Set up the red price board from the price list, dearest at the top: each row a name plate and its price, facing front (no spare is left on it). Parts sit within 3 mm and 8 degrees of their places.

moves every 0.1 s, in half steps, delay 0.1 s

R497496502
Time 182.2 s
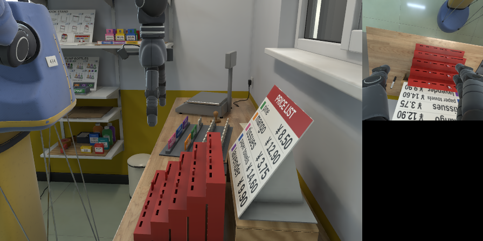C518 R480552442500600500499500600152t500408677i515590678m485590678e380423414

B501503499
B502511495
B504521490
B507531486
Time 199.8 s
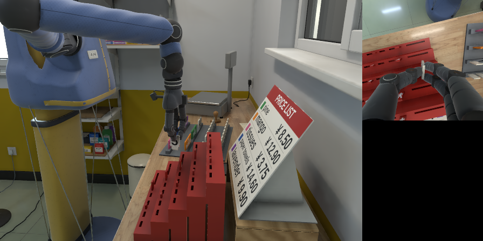C518 R490596506502600505540494591000t500490676i515512677m485512677e393489460

R482500448497538499500e458514487
R481500447499538498500e459516489
R480502445500536500500
R481504444498536501500
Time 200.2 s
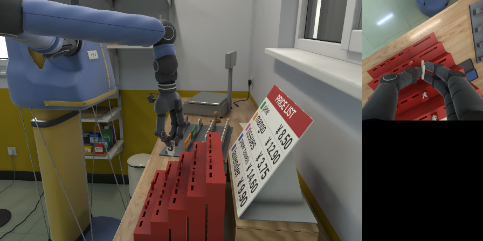C518 R486596494504600505565494576000t500490676i515512677m485512677e384491457

R481506444498538501500
R481506444499538498500
R480506442499538498500
R479506440498538501500e468514493
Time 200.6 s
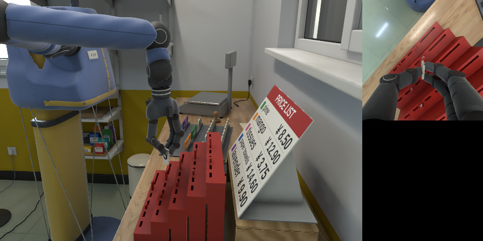C518 R482598481505600503583494555000t500490676i515512677m485512677e376495455

R481506439498536501500e472508495
R480506438497536499500
R477508437497538499500
R475510436500538500500
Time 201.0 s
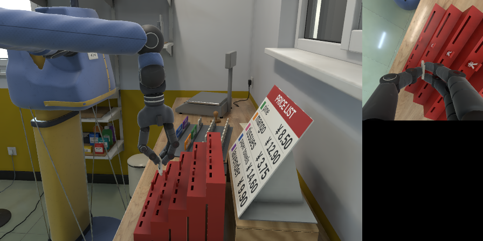C518 R478601467505600502595495530000t500490676i515512677m485512677e369498454

R472512431500538500500
R472514428497536499500
R472516431497534499500e473512497
R472518435497528499500e476508498
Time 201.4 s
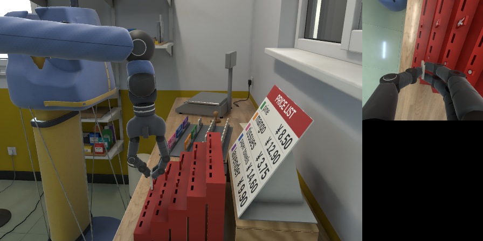C518 R472605449505600500600495499000t500490676i515512677m485512677e361502453

R474520443498518501500
R479524456
R488524475
R493520488499500498500
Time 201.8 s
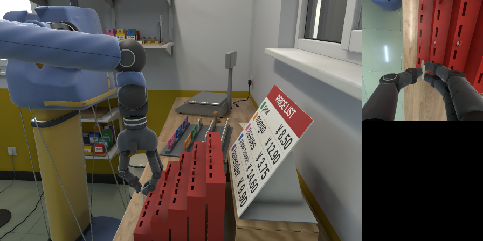C518 R468610439505600500599495491000t500490676i515512677m485512677e359504453

R497512499t500523488m500480490
R498506504
hold
hold
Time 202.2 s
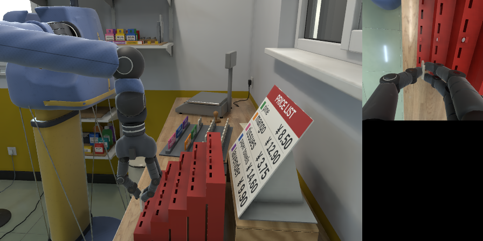C518 R467613438505600499599495491000t500490676i515512677m485512677e358505453

hold
R498506504
R495514503
R491524505
R491530505
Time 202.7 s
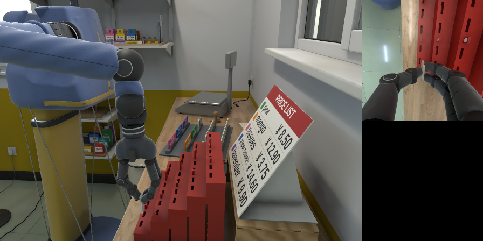C518 R467615438505600499599495491000t500490676i515512677m485512677e358506453

R491530505
R493522504
R496512505
R498506504
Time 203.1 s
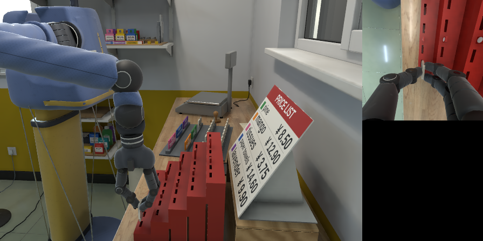C518 R466622438505600499599495491000t500490676i515512677m485512677e358508453

hold
hold
R498496504
hold
hold
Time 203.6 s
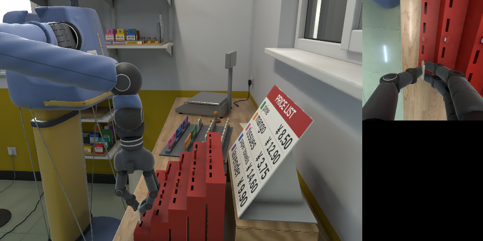C518 R465623439505600499599494491000t500490676i515512677m485512677e357508453

hold
R499498503
R499502503
R498504504
R497504502
R497506502
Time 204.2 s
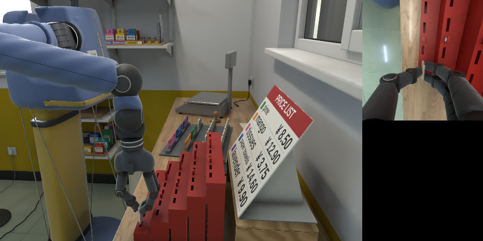C518 R465624439505600499599495491000t500490676i515512677m485512677e358508453

R499506503
R499506503
R499508503
R498508504e507494500
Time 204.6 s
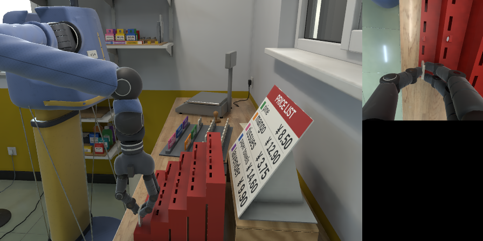C518 R465626438505600499599495491000t500490676i515512677m485511677e358509453

R498506504e507494500
R499502503e504502500
R499504503
hold
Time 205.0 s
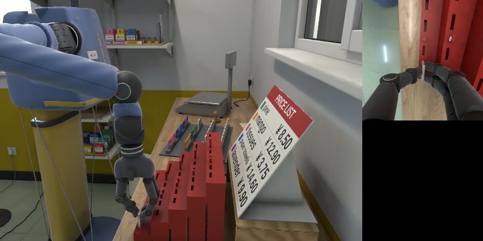C518 R465628438505600499599494491000t500490676i515512677m485511677e358508453

hold
Rt500517492i500485494m500485494
R498498504t500506497i500495498m500495498
Rt500499500i500501500m500501500
R498494504t500498500i500502500m500502500
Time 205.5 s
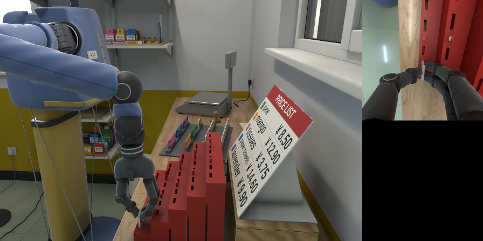C518 R465628438505600499599494491000t500489676i515512677m485512677e359508453

R498488504t500497500i500503500m500503500
R499480505t500496500i500504500m500504500
R501464509500498500500t500488500i500510500m500510500
R503452517500496500500t500490500i500507500m500508500
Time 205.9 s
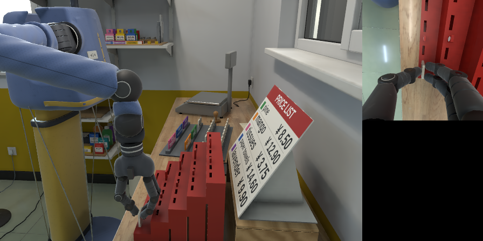C518 R465627439506600499599494491007t500485676i515516677m485515678e358508453

R511450542500488500500i500505500
R516456572500478500500
R523458591500470500500t500499501e524478502
R525462599501468502500e533480502
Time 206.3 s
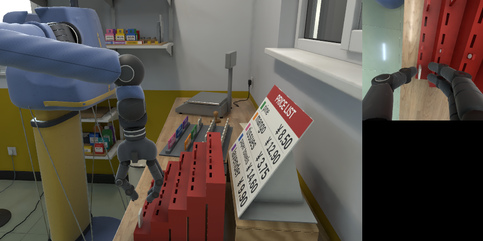C518 R468617447506600500600494500025t500476676i515523678m485523678e358507453

R527468602501466502500e539480503
R526476601501464502500
R524478597500462500500
R523482595502462499500
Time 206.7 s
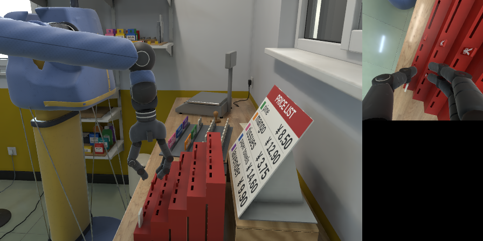C518 R474611468506600501596494526025t500475677i515523678m485523678e365502453

R522486594503462501500
R522490589501464502500e550482506
R523492588501464502500e556480509
R522494586502464499500e553484511
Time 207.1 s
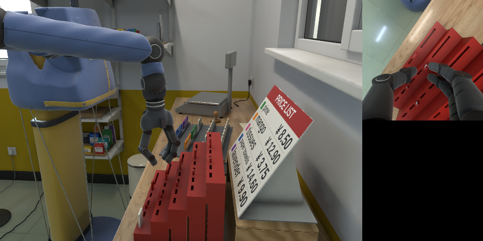C518 R479608488505600502585495552025t500475677i515523678m485523678e375498455

R521498585502462499500
R519498584502462499500
R520498583503464501500
R522500582501464502500e564486518
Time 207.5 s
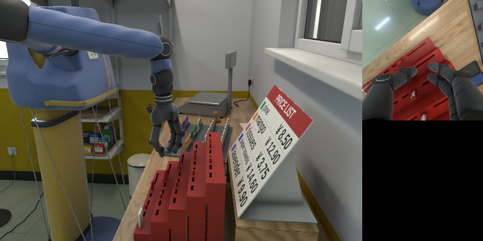C518 R484608506504600504568495573025t500475677i515523678m485523678e388495458

R524502581500462500500e562484519
R523502579502462499500e561492522
R523502579502464499500e559494521
R523504579502464499500e563496526
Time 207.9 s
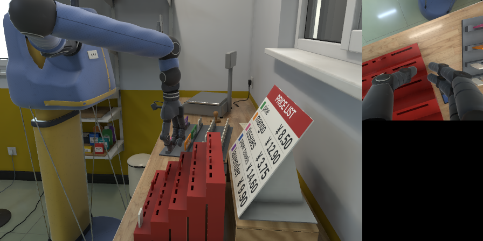C518 R490609523502600505545495589025t500475677i515523678m485523678e402491462

R524504577500464500500e564494527
R525504576500464500500e567492533
R528504576502462499500
R529504578502462499500
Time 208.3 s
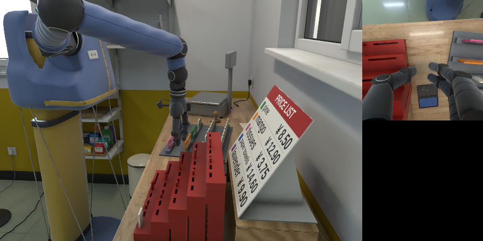C518 R495611539501600505519495598025t500475677i515523678m485523678e418489469

R530504575500464500500
R531502574500464500500e571496547
R534502575500464500500e565490545
R534504575502464499500e566498550
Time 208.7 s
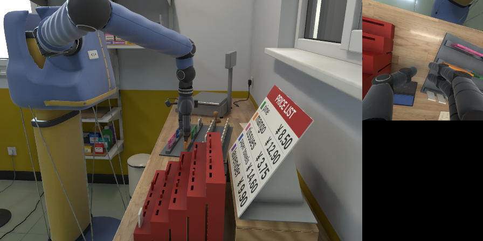C518 R502612556499600505491495599025t500475677i515523678m485523678e434488479

R535504577502464499500e564500551
R536502574500464500500e563498553
R536502574500462500500e564500558
R536504578502462499500e563502561
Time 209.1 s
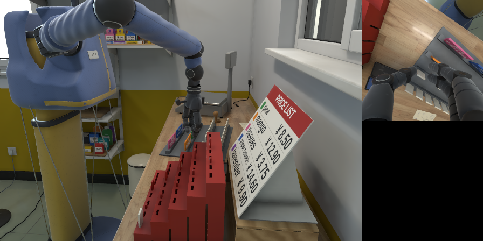C518 R511613571497600505464494593025t500475677i515523678m485523678e449486491

R534504579502464499500e559500563
R535502581499464498500e560500567
R534502582499464498500e557500571
R535502584502464499500e555500575
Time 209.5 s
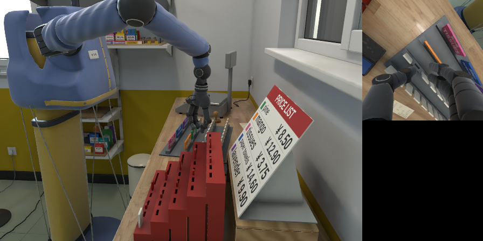C518 R519615588495600504439494579025t500475677i515523678m485523678e463485506

R532504588502464499500
R532502590499464498500
R535504596499462498500
R534504598500462500500e551500595
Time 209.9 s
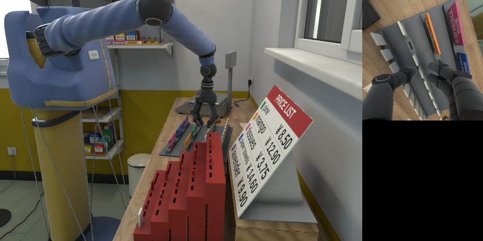C518 R527616607494600503420494560025t500475677i515523678m485523678e475484524

R533506601502464499500e546504596
R534506603501466497500e543506598
R531510598501470497500e537510596
R528508588499476498500e532510590
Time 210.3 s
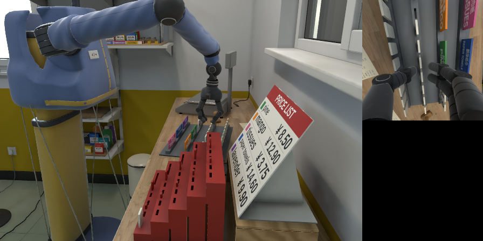C518 R534618628493600502407493535025t500475677i515523678m485523678e485485545

R521510573500486500500e524516574
R518510559
R510514538
R505514520
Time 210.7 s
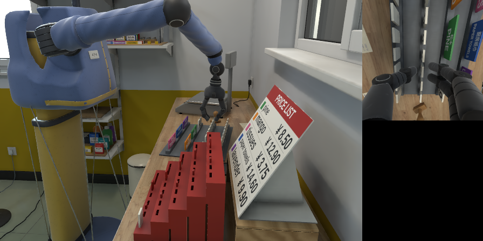C518 R540620644493600501403493524025t500475677i515523678m485523678e490487562

R501512509
R499506505
hold
hold
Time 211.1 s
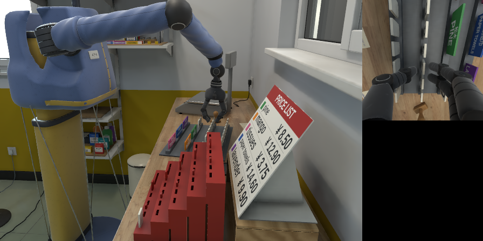C518 R541623647493600501403493524025t500475677i515523678m485523678e492489565

R498498501
hold
hold
hold
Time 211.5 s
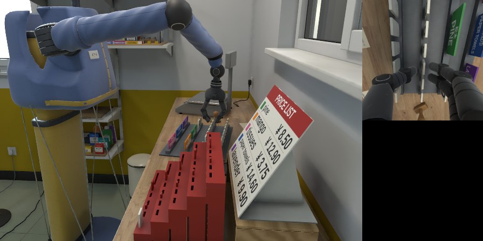C518 R541623647493600501403493524025t500475677i515523678m485523678e492489565

R495508503t500506500i500496501m500496501
R493518504
R493524504t500506499i500496500m500496500
R496522505t500506500i500494500m500494500
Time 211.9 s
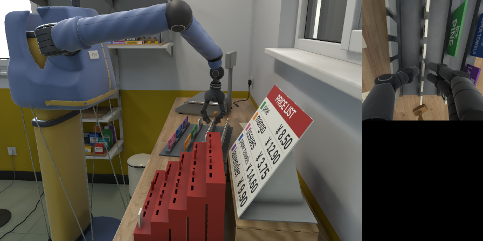C518 R540626647493600501403493524018t500480677i515520678m485520679e492491565

R498518504t500505500i500494500m500494500
R499510503t500505500i500495500m500495500
Rt500505500i500494500m500494500
Rt500505500i500494500m500494500
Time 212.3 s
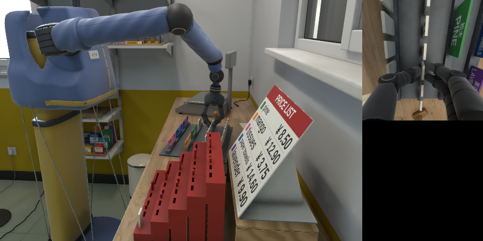C518 R540630647493600501403493524006t500486677i515514678m485514678e492494565

Rt500501500i500498500m500494500
Rt500509495i500493496m500493496
Rt500519490i500486493m500486493
Rt500527485i500480490m500481490
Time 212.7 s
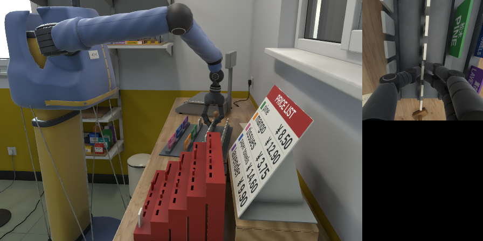C518 R540630647493600501403493524001t500487677i515512678m485511678e492494565

R498496501
R497492502
R498484504
R499476503
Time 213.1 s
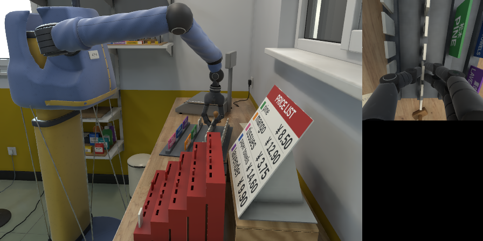C518 R540629647493600501403493524000t500489676i515511678m485511678e492493565

R498466501
R496456500
R495440496500504500500e492462493
R491428484500508500500
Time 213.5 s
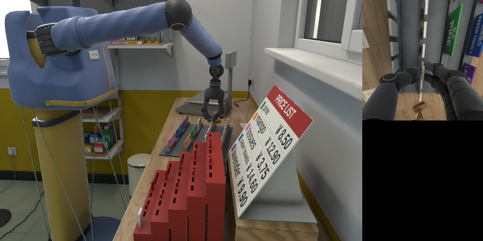C518 R540621647494600501403494525000t500489676i515511678m485511678e491489564

R477434460500516500500
R465450432500526500500
R460472415500532500500
R459490408499534503500e465502404
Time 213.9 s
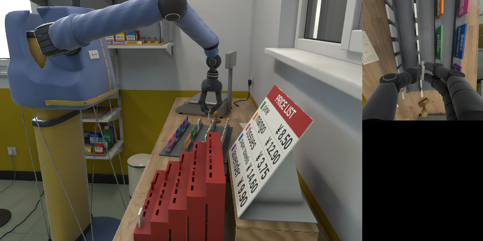C518 R535609636495600502408495539000t500489676i515511678m485511678e486481552

R458502411499536503500e464508410
R462502418498536501500e462514411
R464502422498536501500e460514415
R464500422498538501500e456512417
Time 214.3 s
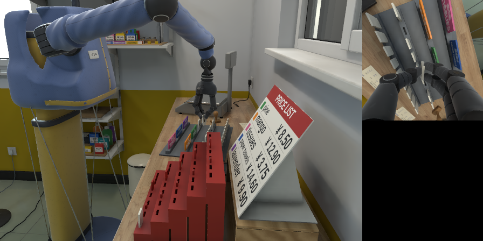C518 R526609616496600504422494562000t500489676i515511678m485511678e478482531

R464500422501538502500e453514419
R467500422501536502500e451512424
R469500426498536501500e453512430
R468500428498536501500e452514433
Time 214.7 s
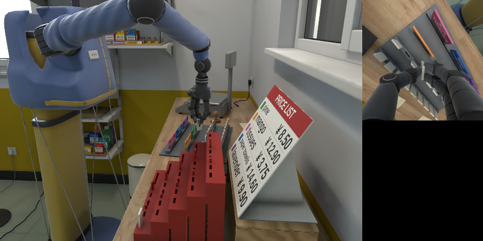C518 R519610599497600505442494581000t500489676i515511678m485511678e467483513

R469498430498536501500e449510435
R469498430500536500500e445510437
R467498431500536500500
R469496430498536501500
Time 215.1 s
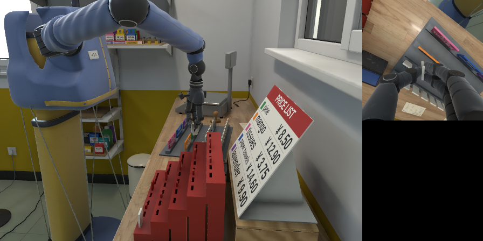C518 R512610583498600506466494594000t500489676i515511678m485511678e456485499

R470498432498536501500
R471498434500536500500
R469498435500536500500e437510447
R469498435498536501500e441506453
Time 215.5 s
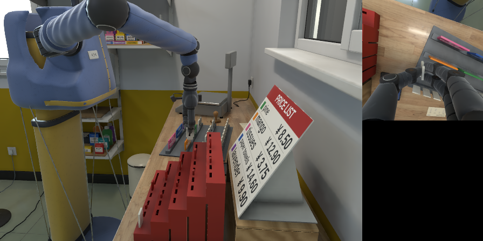C518 R505610565500600506497494600000t500489676i515511678m485511678e439488483

R470496436498536501500t500524487m500480490e439510454
R469498435498536501500e437514455
R468496433498536501500e432512454
R471496434500536500500e432512458
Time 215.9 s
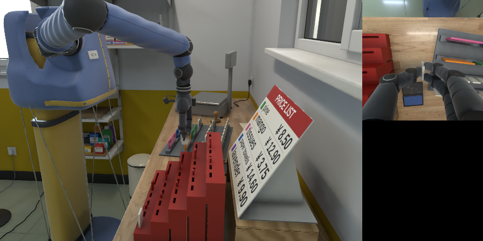C518 R499610552501600506520494598000t500489676i515511678m485511678e429489476

R469498435500538500500e431514461
R469496435498538501500e432514463
R469494435498536501500e432514466
R468494433498536501500e431512468
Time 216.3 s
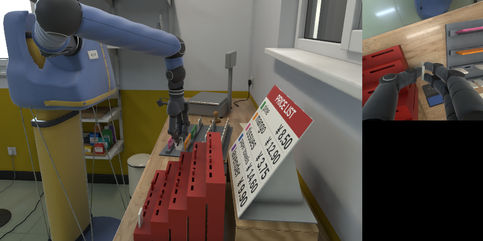C518 R493610537503600505547494588000t500489676i515511678m485511678e414492467

R468496433500536500500e426514469
R470496432500536500500e428516472
R469498430498536501500e432520475
R469498430498536501500e431516477
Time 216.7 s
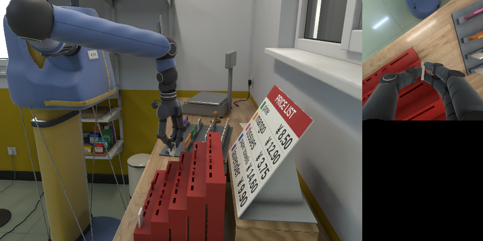C518 R486609522504600505569494572000t500489676i515511678m485511678e399494461

R469498430498536501500e430514478
R470498427498536501500e434516483
R472498424498536501500
R472500424498536501500
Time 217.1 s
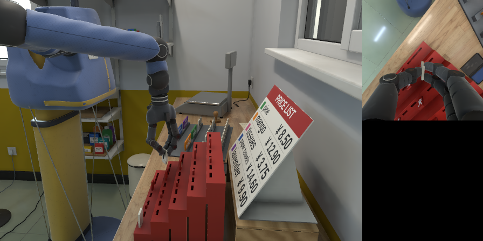C518 R480610505505600504586494551000t500489676i515511678m485511678e384497456

R473502421498536501500
R473504418497536499500
R473506414497536499500e445516493
R474508411500536500500e449512495
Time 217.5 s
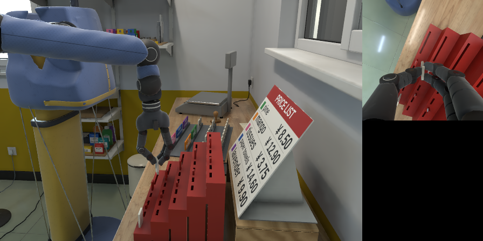C518 R474611487505600502597494525000t500489676i515511678m485511678e371502454

R475510406500538500500e451514496
R476512403497536499500
R479514408497530499500
R480520417498522501500
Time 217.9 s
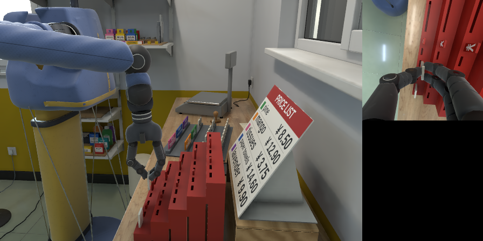C518 R469614466506600501600494499000t500489676i515511678m485511678e361505453

R484522433498512501500
R490524450497504499500
R493524472
R496518489
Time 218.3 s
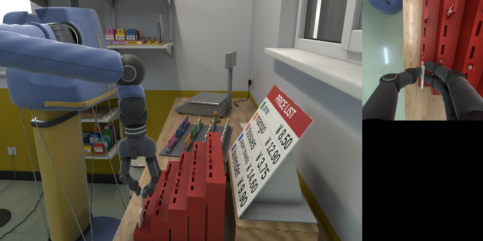C518 R466620452505600500599495490000t500489676i515511678m485511678e357508453

R499510498
R499506503
hold
hold
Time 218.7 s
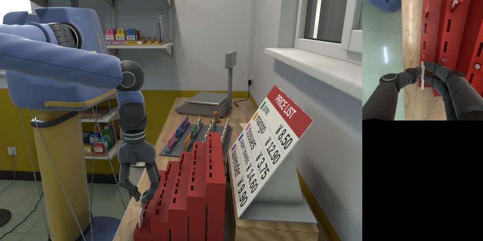C518 R466623451505600500599495491000t500489676i515511678m485511678e357509453

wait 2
R499496503
R503500501e512494500
R505502501500498500500
R506504503
